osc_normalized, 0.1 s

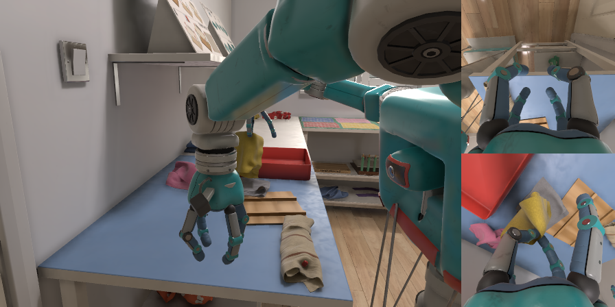R 473 -365 182, 1 0 -100, 5 100 0, 0, tips 0 -6 121, 76 0 122, 0 7 120, -75 0 122. L 483 208 110, 0 0 -100, 74 67 0, 44, tips 0 29 123, 29 0 123, 0 -29 123, -28 0 123. Base. Camera 405 646 371, 12 -96 -24, -99 -13 0

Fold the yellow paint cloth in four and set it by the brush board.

[0.000, 0.000, 0.000, 0.000, 0.000, 0.000, 1.00, 0.000, 0.000, 0.000, 0.000, 0.000, 0.000, 0.000, 0.000, 0.000, 0.000, 0.000, 0.000, 0.000, 0.000, 0.000, 0.000, 0.000, 0.000, 0.30, 0.000, 0.000, 0.000, 0.000, 0.000, 0.000, 0.000, 0.000, 0.000, 0.000, 0.000, 0.000, 0.000, 0.000, 0.000]
